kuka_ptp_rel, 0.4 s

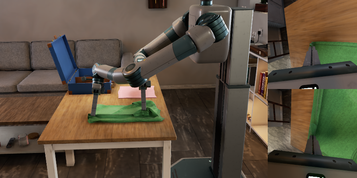R joints 50 24 -84 120 52 -68 92, 402 80 64, 0 49 -87, 0 -87 -49, 3. L joints 60 5 -76 65 35 -104 59, 690 91 43, 16 45 -88, 9 -89 -44, 3. Torso joints 746. Base. Camera 472 1636 701, -1 -95 -32, -100 2 -2

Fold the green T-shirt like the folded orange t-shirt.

R: PTP_REL {A1 -4.03, A2 6.36, A3 -0.32, A4 -1.84, A5 1.08, A6 12.80, A7 -7.92}
R: GRIP(5.0)
L: PTP_REL {A1 -0.32, A2 -5.32, A3 -3.61, A4 -7.64, A5 -4.06, A6 -0.57, A7 1.91}
L: GRIP(3.1)
